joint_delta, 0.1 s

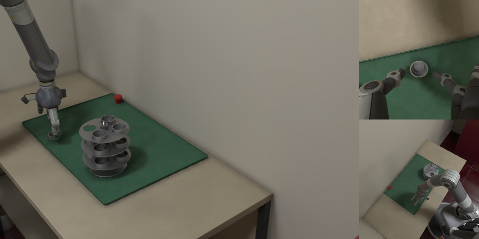R joints -26 35 11 127 -23 23 -60, 393 250 70, -1 1 -100, -26 97 1, 68, tips 0 -47 176, 30 125 157, 0 44 178, -30 123 159. Torso joints 842. Base. Camera 653 -1401 999, 13 86 -49, 99 -15 0

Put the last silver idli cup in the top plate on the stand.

R498506498501501488506501t500499500i500500500m500500500r500502498 B500500500
